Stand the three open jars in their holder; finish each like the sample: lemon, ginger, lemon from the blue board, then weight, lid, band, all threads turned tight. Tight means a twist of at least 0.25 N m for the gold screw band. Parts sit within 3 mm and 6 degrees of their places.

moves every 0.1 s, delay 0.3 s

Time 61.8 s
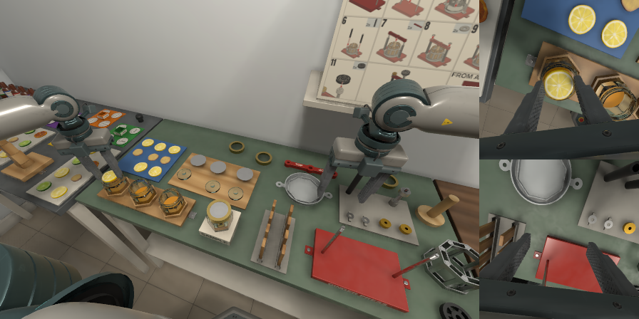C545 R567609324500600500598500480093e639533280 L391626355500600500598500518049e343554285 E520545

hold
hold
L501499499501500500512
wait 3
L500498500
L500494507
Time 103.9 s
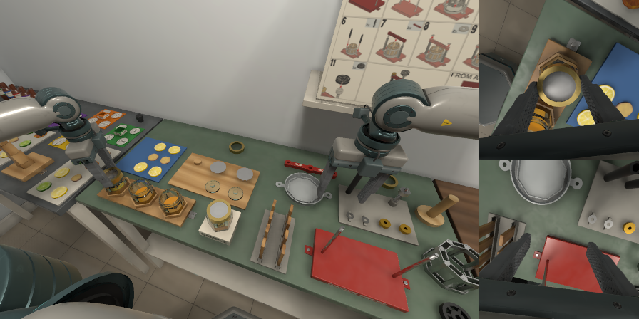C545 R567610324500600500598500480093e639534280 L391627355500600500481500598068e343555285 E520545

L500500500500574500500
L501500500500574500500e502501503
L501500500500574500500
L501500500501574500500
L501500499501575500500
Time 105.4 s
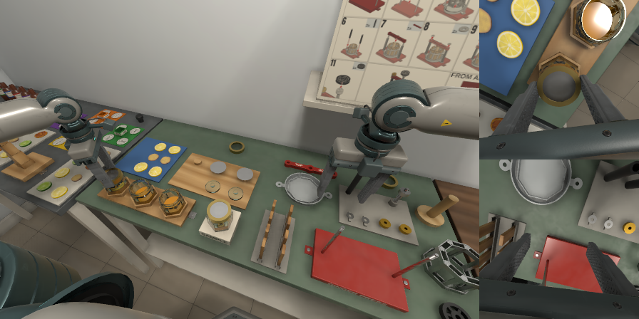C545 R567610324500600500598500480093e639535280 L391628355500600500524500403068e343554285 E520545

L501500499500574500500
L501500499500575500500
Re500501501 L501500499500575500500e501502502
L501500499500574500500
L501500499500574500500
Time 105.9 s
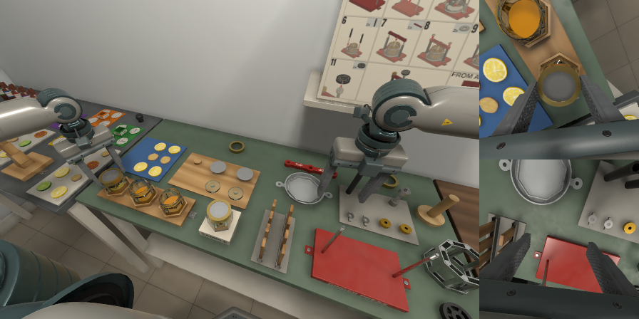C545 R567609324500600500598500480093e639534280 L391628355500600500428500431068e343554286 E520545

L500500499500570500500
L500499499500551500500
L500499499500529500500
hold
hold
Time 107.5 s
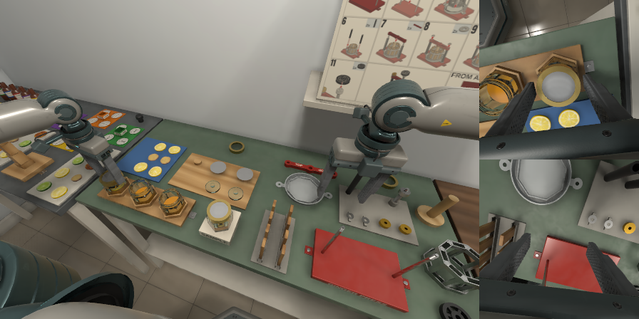C545 R567610324500600500598500480093e639535280 L391629355500600500408500539079e343554285 E520545

L501499499500426500500
L500499498500426500500
L500498498500426500500
L500498498500426500500
Re500501501 L501498499500426501500e501502502
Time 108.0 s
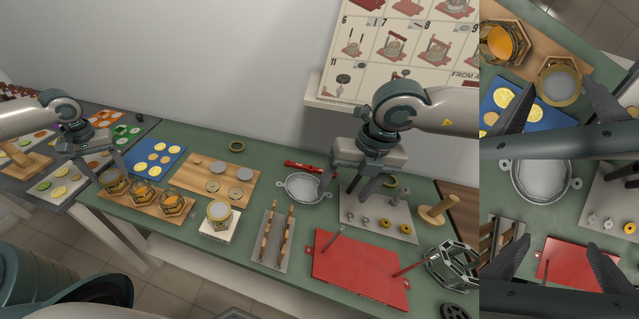C545 R567609324500600500598500480093e639534280 L391628355500600499412500453079e343554286 E520545

L501499499500426501500
L501499499500426501500
L501499499500426500500
L501499499500426500500
L501499499500426500500
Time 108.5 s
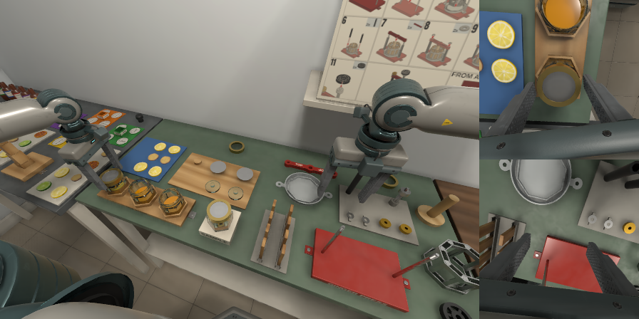C545 R567609324500600500598500480093e639535280 L391628355500600499496499400079e343554285 E520545

L500499499500426500500e501501501
L500499499500426500500
L500499499500426500500
L501498499500426500500
L501498498500426500500
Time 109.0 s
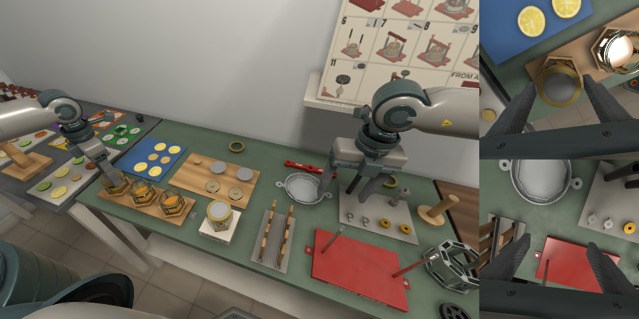C545 R567609324500600500598500480093e639535280 L391628355500600500585499447079e343554285 E520545

Re499501502 L501498498500438500500e501503502
Re499497501 L500499498500461500500
hold
L501499499500494500500
L501499499
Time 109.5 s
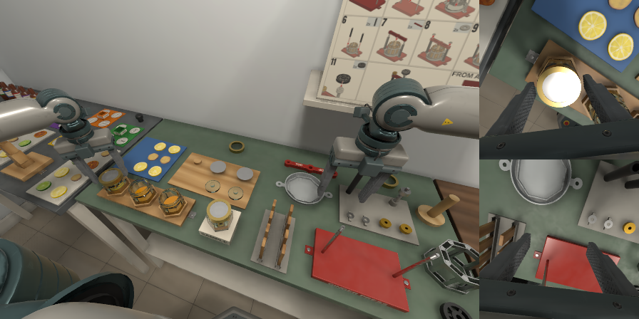C545 R567609324500600500598500480093e639535280 L391628355500600500589500545079e343554285 E520545

hold
L501499499500500500480
hold
hold
hold
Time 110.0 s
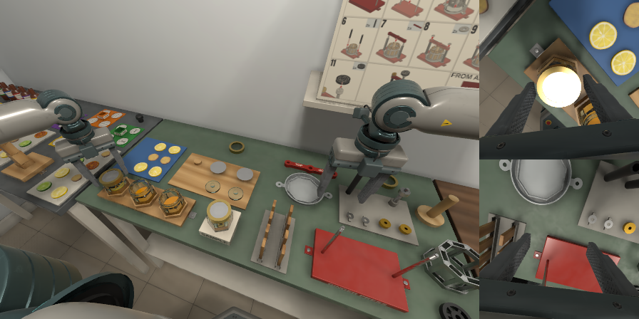C545 R567610324500600500598500480093e639534280 L391629355500600500581500559079e343555285 E520545

L500499499500511500500
L500499499500531500500
L500499499501549500500
L501499499501560500500
L501499499501564500500
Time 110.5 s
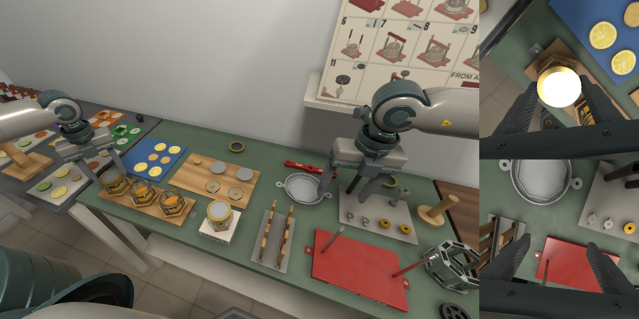C545 R567610324500600500598500480093e639534280 L391629355500600500582500557068e343555285 E520545

L501499499500565500500
L501499499500566500500
L500499499500566500500
L500499499501566500500e501502501
L500499499501566500500
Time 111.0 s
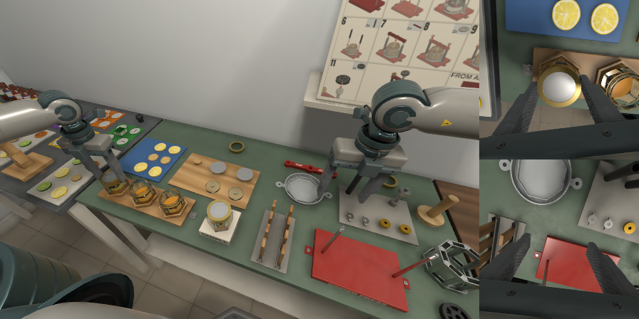C545 R567610324500600500598500480093e639534280 L391629355500600500598500482068e343554285 E520545

L500499499501566500500
L500499499500566500500
L500499499500565500500
L500499499500565500500
L501499499501560500500
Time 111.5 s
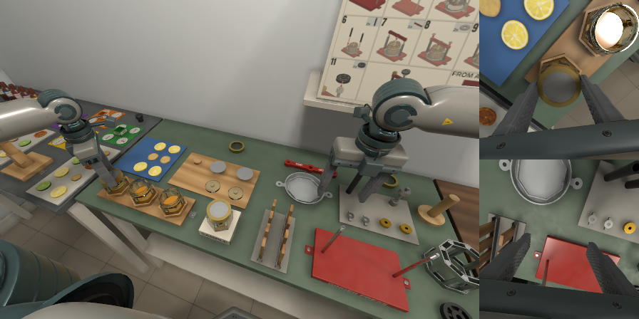C545 R567609324500600500598500480093e639534280 L391628355500600499544499410068e343554285 E520545

L501499499501551500500
Re499501502 L500499499500540500500e501503502
L501499499500533500500
L501499499500524500500
hold
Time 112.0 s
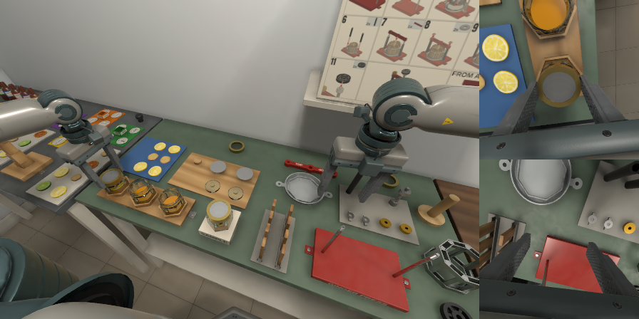C545 R567609324500600500598500480093e639534280 L391628355500600500461500408069e343553286 E520545

L501499499500508500500
hold
hold
hold
hold
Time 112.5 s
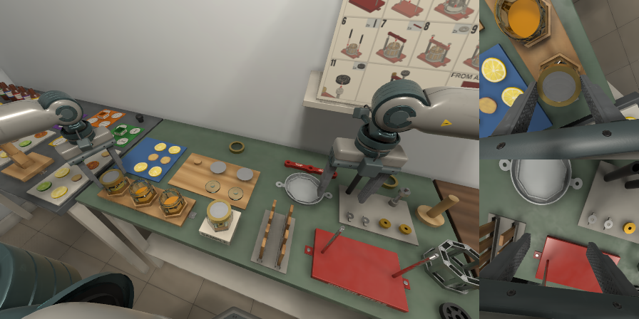C545 R567610324500600500598500480093e639535280 L391629355500600500436500423069e343554285 E520545

hold
L501499499500502500511
L501497499
L501490499500501500500
L501480501500498500500
L504473510500491500500
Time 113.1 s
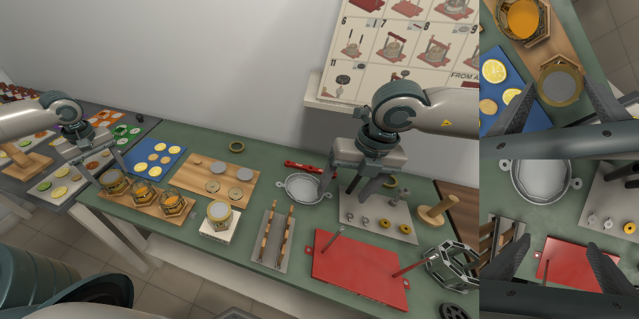C545 R567610324500600500598500480093e639535280 L391629355500600500435500424079e343554286 E520545

L508473520500485500482
L513480532500480500500
L516491540500479500500
L517503543500478501500
L517513542500478501500
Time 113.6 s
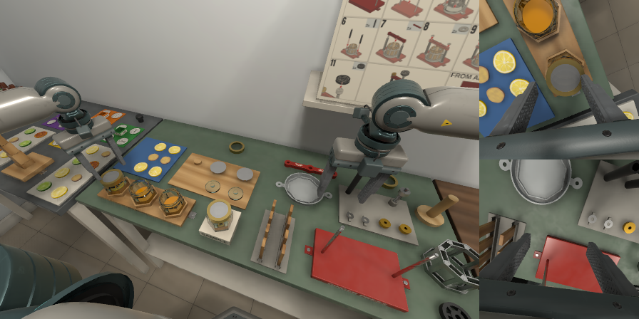C545 R567609324500600500598500480093e639535280 L393621359500600500442500418061e344554288 E520545

L514521536501477501500
L512525529501477500500
L508527521501478500500
L506525514501478500500
L504521508501478500500
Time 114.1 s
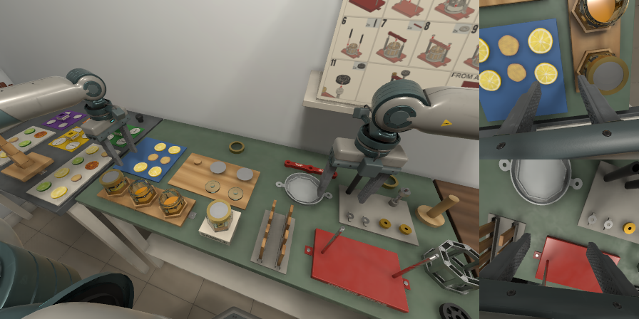C545 R567610324500600500598500480093e639535279 L399625376500600499471499404061e351552304 E520545

L503516504501479500500
L501510501501485500500
hold
hold
L501499499500499500500
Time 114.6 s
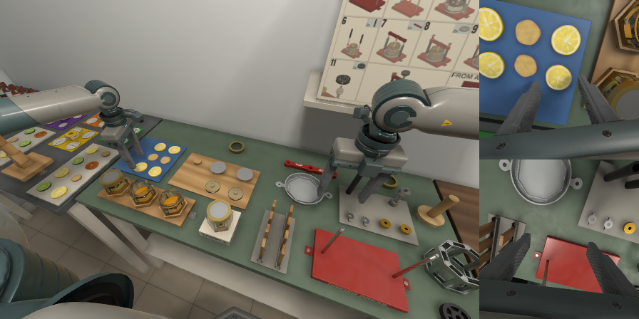C545 R567610323500600500598500480093e639535279 L401635381500600499501499400061e355554310 E520545

hold
hold
L500505499e502498504
L500511499
L500516499
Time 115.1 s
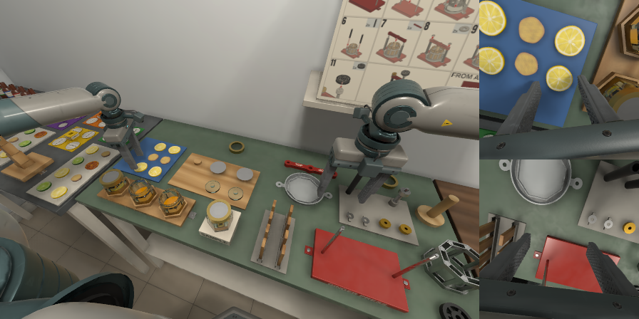C545 R567610324500600500598500480093e639535280 L401635381500600500506500400061e355554311 E520545

L500518499
L501516499
L501512499
L501507499
hold
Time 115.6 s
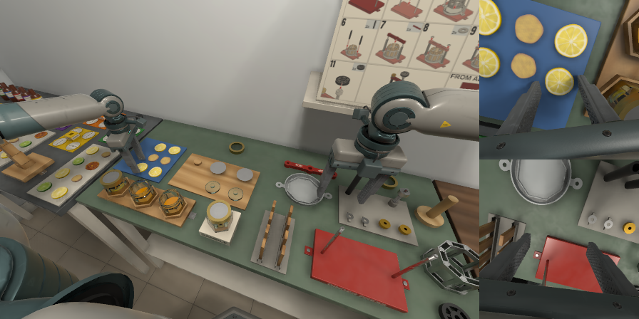C545 R567610324500600500598500480093e639535280 L401642381500600499506499400061e355555312 E520545

hold
hold
L500499499500500500497
L500499499500500500496
L500499499500500500497
hold
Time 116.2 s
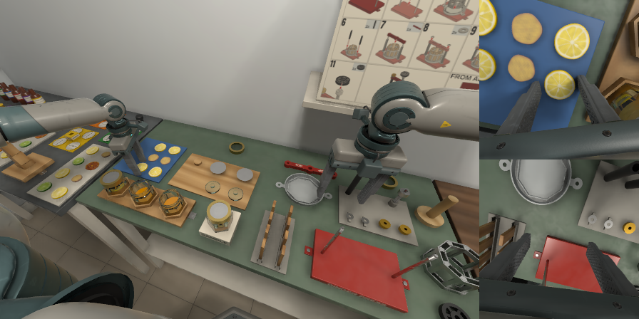C545 R567610323500600500598500480093e639535280 L401644382500600500506500400061e356556312 E520545

L501498498500500500497
hold
L501498499501500500497
hold
hold
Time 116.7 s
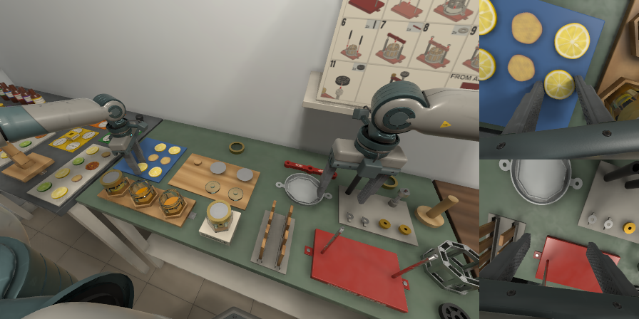C545 R567610324500600500598500480093e639535280 L401645382500600499506499400052e356556312 E520545

hold
L501499498500500500497
L501499498500500500496
L501499498500500500508
hold
L500499499
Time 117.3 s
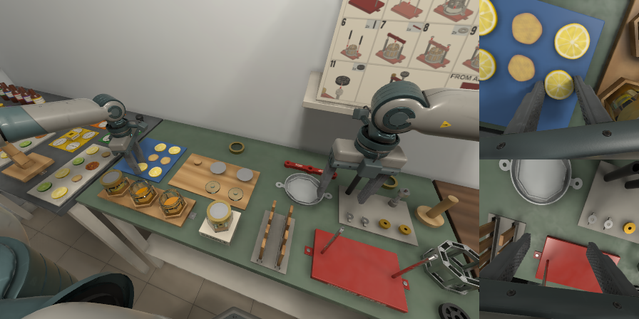C545 R567610324500600500598500480093e639535280 L401644382500600500506500400049e356556312 E520545

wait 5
L502498499
hold
hold
hold
hold
L502487496500496500500
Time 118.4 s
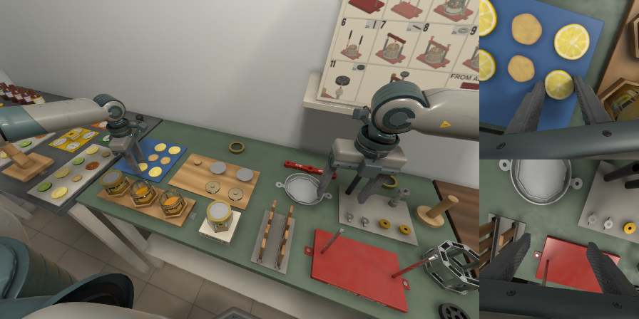C545 R567610324500600500598500480093e639535280 L401644381500600500506500400049e356556312 E520545

L503475492500491501500
L509461482500485501500
L514454469500480500500
L521454456500478500500
L525459447499476500500
L528467441499476500500
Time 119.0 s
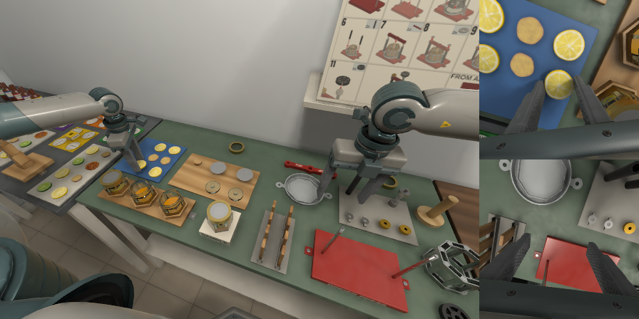C545 R567610323500600500598500480093e639535279 L403637378500600500517500401049e355555310 E520545

L529476438499476500500
L528488441499476499500
L525499447499477499500
L517510462498482499500
L510516477499488500500
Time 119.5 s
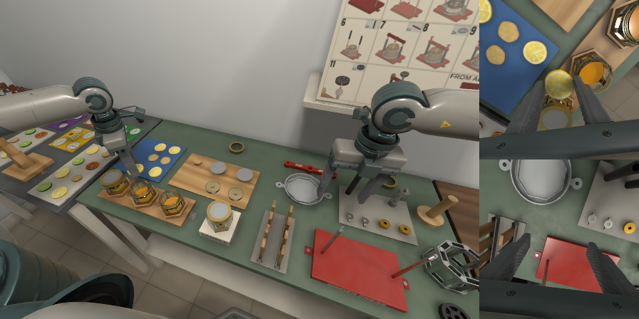C545 R567610324500600500598500480093e639535280 L413622357499600501548501413049e349553301 E520545

L505514489499493500500
hold
hold
hold
hold
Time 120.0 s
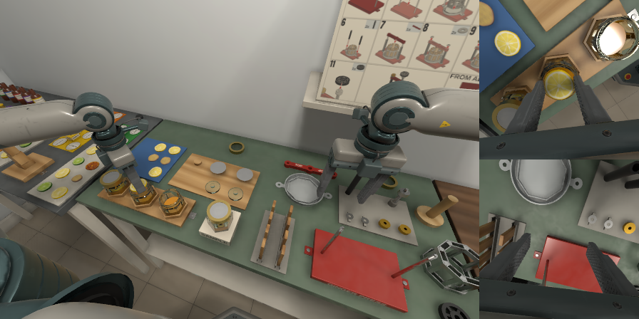C545 R567610324500600500598500480093e639535280 L418626345500600500566500425049e348553298 E520545

L500499499
L499499499
hold
L500499498500500500513
hold
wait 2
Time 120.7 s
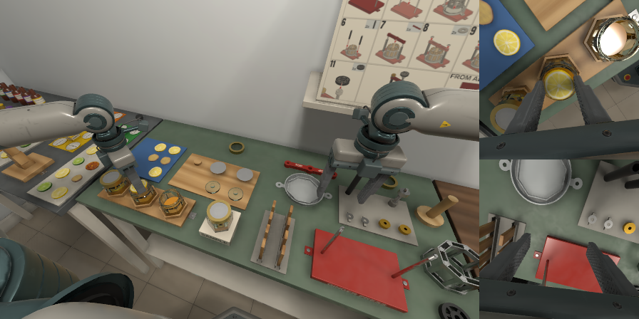C545 R567610324500600500598500480093e639535280 L418627345500600500566500425049e348553298 E520545

L500498500
L500492504500501500500
L498486512500502500500
L496486527500503500500
L493490542500503500497
L491498553500503500500
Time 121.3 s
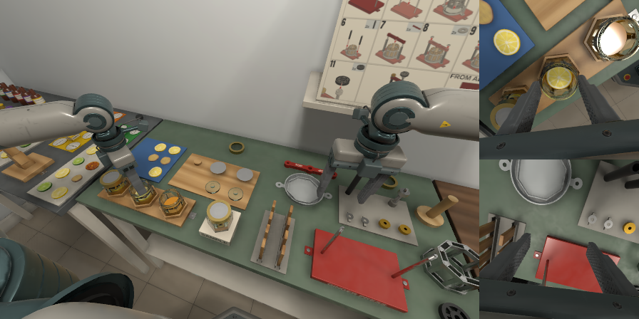C545 R567610324500600500598500480093e639535280 L418626345500600500566500425062e348553298 E520545

Re500501500 L490505559501503500497e516498530
L489510561501503500500e519498531
L489513561502503500497e521498533
L489516559501503501500e522499533
L490519556501504501500
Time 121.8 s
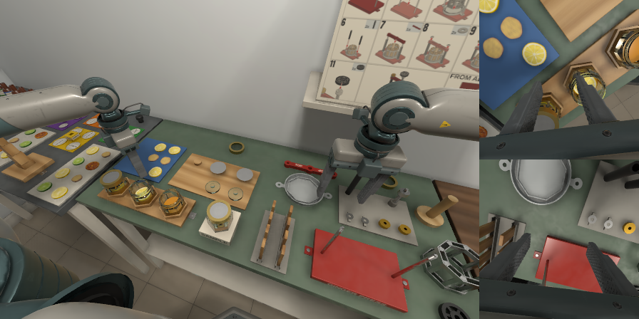C545 R567610324500600500598500480093e639535280 L415624362500600498563499422056e352553306 E520545

L491519550501504501500
L492518542
L494515532502503500500
L496513522502503500500
L498508512
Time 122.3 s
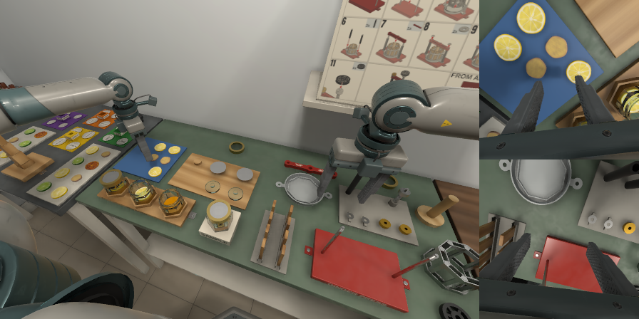C545 R567610324500600500598500480093e639535279 L411630386500600498559498419053e360552319 E520545

hold
hold
hold
hold
L500505499
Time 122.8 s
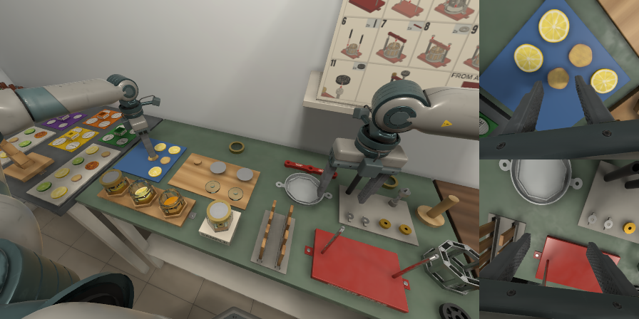C545 R567610323500600500598500480093e639534279 L409636395500600500556499417053e365554324 E520545

L500511499
L500517499
L501518499500501500500
L501516499
L501512499
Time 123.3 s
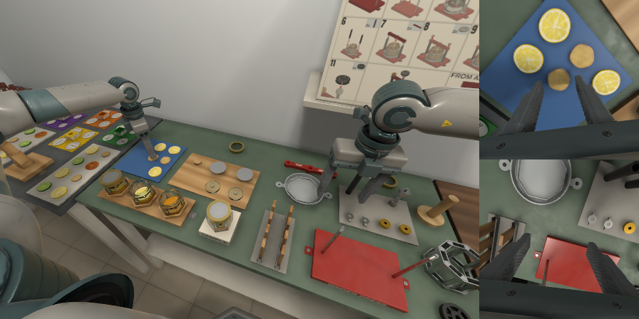C545 R567610323500600500598500480093e639535279 L409638396500600500556500417053e365554324 E520545

hold
L501503499
hold
hold
hold
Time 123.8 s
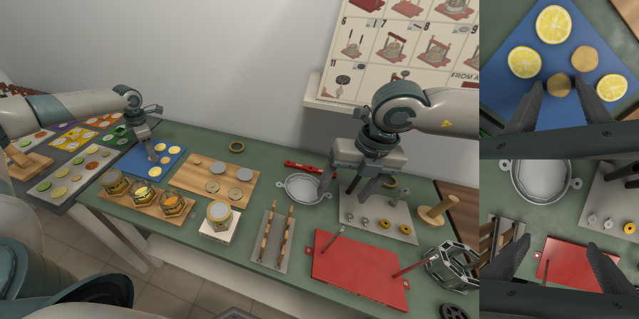C545 R567610323500600500598500480093e639535279 L409644396500600500555500417053e365556325 E520545

L500498499500500500497
L500498499500500500496
hold
L501498499500500500497
hold
L501499499500500501497
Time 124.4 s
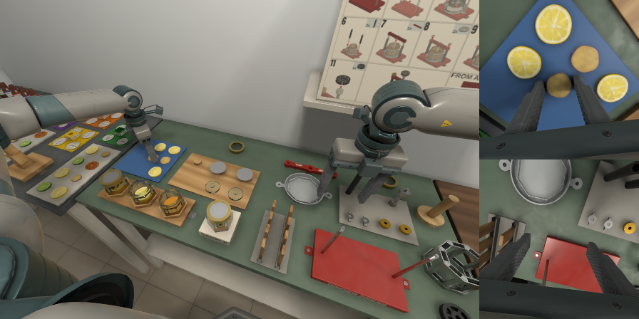C545 R567610323500600500598500480093e639535279 L409644396500600500555499417049e366556325 E520545

hold
L500499498500500500497
hold
hold
hold
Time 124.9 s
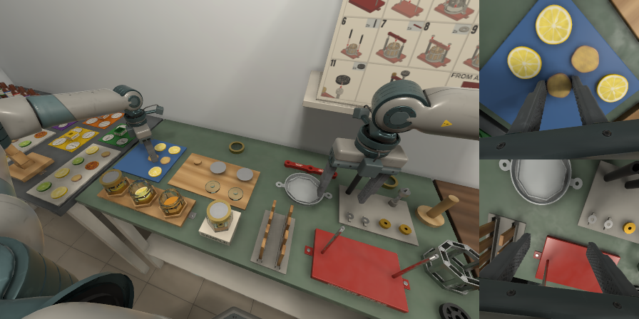C545 R567610323500600500598500480093e639535279 L409644396500600499555500417043e366556325 E520545

hold
L501489495501498501500
L503479489501495501500
L505469475501492500497
L508464461500490500496
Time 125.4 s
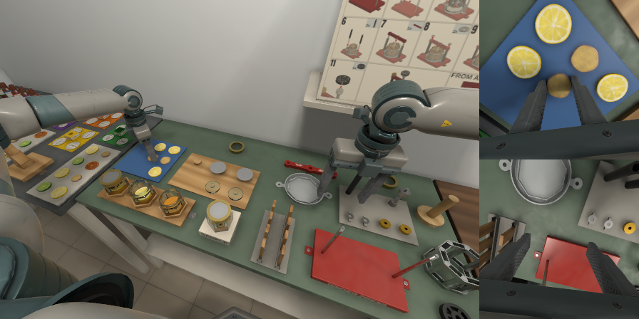C545 R567610323500600500598500480093e639535279 L409644395500600499555499417041e366556325 E520545

L509464448500489500508
L511466441499488500500
L512470437499488500500
L512473434499488500500
L513477433499488499500
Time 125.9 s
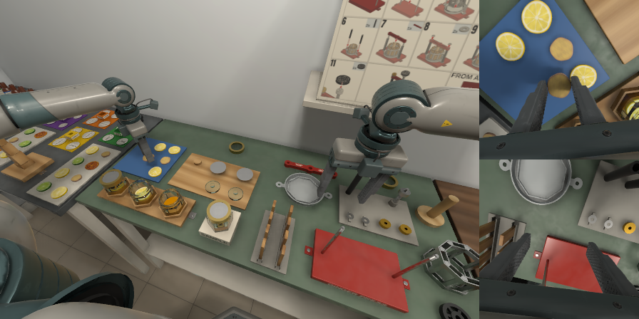C545 R567610323500600500598500480093e639535279 L411632383499600501565501424040e360554318 E520545

L512482433499488499500
L512490439499488499500
L510499447498488500500
L508508463498491500500
L505513478499494500500
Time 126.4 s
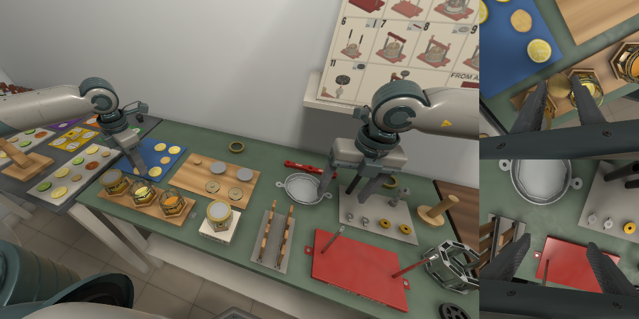C545 R567610324500600500598500480093e639535280 L416623357500600501577501436041e351552304 E520545

L502511490
L501507496
hold
hold
hold
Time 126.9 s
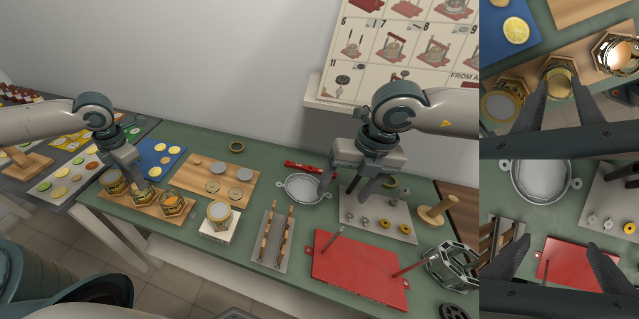C545 R567610324500600500598500480093e639535280 L418626346500600500583500444041e348553298 E520545

L501498499500500500512
hold
hold
L500499499
L500498500500499500500
L499495506500495500500
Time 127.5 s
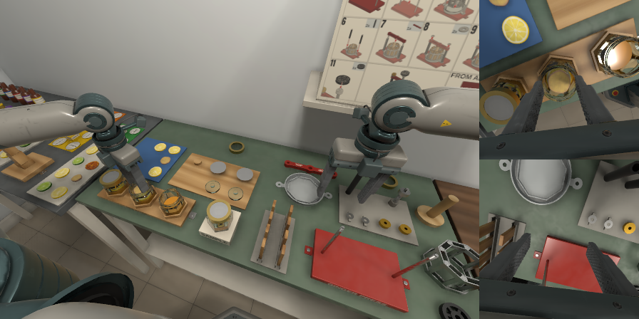C545 R567610324500600500598500480093e639535280 L419626345500600500583500444053e348553298 E520545

L499490515500491500500
L498490532500486500500
L496492547500482500509
Re500501500 L495496558500480500500e518495533
L494499563500479500500
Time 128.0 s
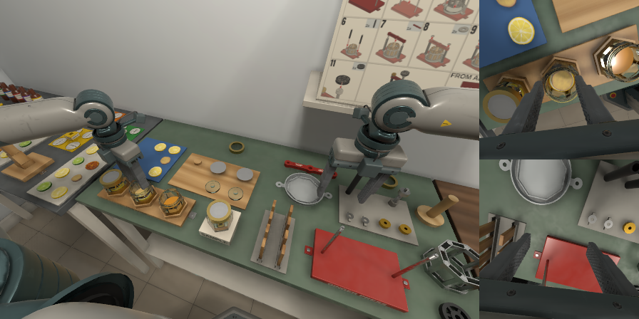C545 R567610324500600500598500480093e639535280 L418625349500600500586500450053e348553299 E520545

L494502566501479501500
L494504566501479501500
L494507565501479501500
L494509565501479500500
L494511564501479500500
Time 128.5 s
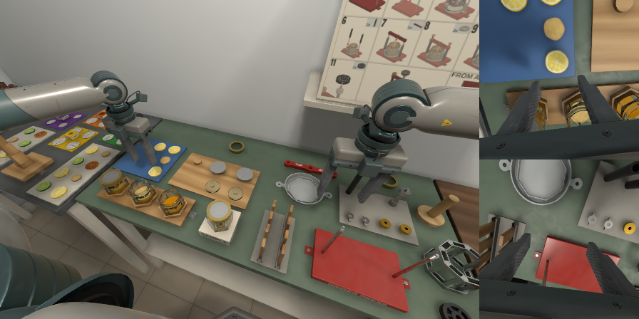C545 R567609324500600500598500480093e639534280 L416624373500600499597499476062e355551311 E520545

L495514562502479500500e535501537
L495516555502479501500
L496517547502479501500
L497516534501479501500
L498515523501480501500
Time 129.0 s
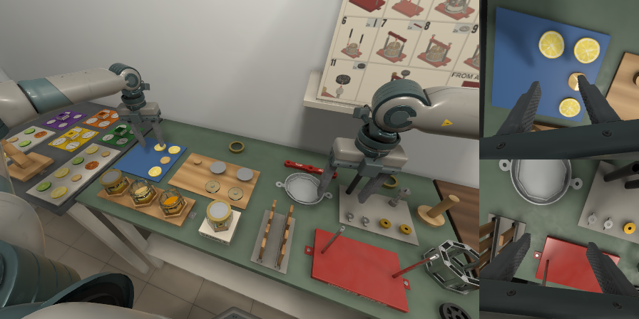C545 R567610323500600500598500480093e639534279 L413629399501600499600499505062e367552326 E520545

L499510513501486501500
hold
hold
hold
hold
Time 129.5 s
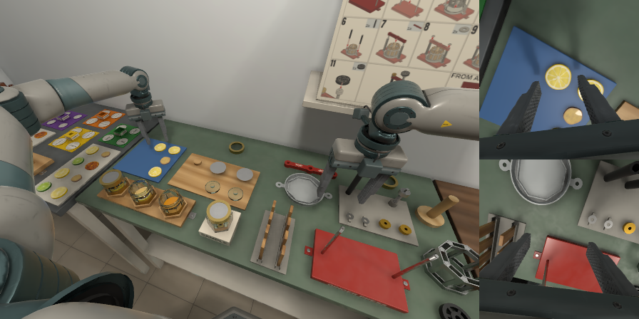C545 R567610323500600500598500480093e639534279 L412635411500600499595500531062e376554335 E520545

L500505498
L500511498
L500517497
L500518498
L500516498
L501512499
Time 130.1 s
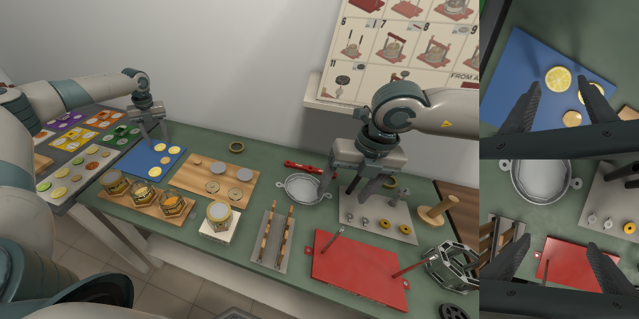C545 R567610323500600500598500480093e639534279 L412637412500600500595500532062e376555335 E520545

L501507498
hold
L501500499
hold
L500499499501500500497
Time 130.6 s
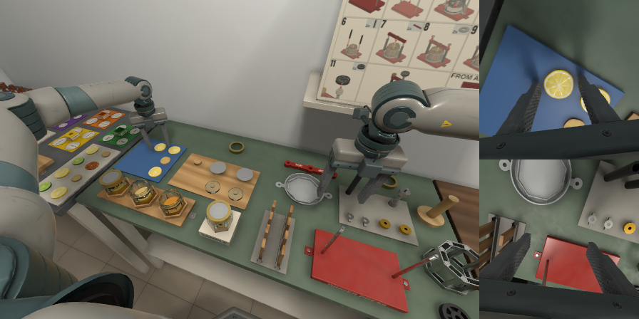C545 R567610323500600500598500480093e639534279 L412644411500600500595500532062e377557336 E520545

L500499499501500500496
hold
L501498499500500500497
hold
L501498499500500500497
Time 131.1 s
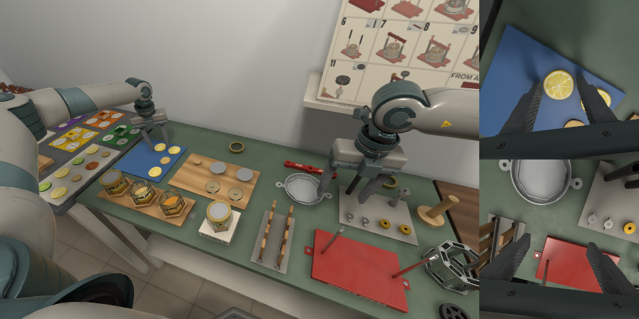C545 R567610323500600500598500480093e639535279 L412644411500600500595500532058e377558335 E520545

hold
L500498498500500500497
hold
hold
L501499499
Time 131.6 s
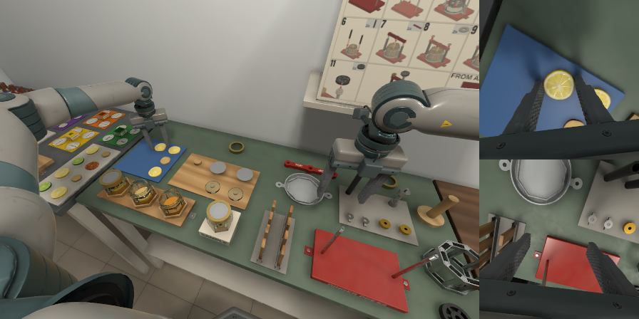C545 R567610323500600500598500480093e639535279 L412644412500600500595500532051e377558335 E520545

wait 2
L501488495500500500497
L501477489500500500496
L503464475500500500508e482485485
L504459459e474484477
L506460445500500500508e469486469
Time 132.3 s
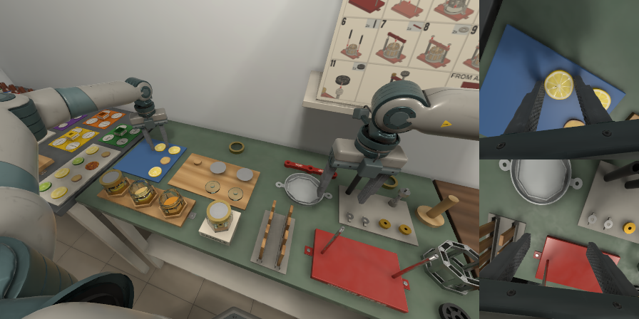C545 R567610323500600500598500480093e639534279 L412644411500600500595500532049e377557335 E520545

L506465436e467490465
L506471431e468494463
L507476429e470497463
L507481427e472500463
L508485426e475501463
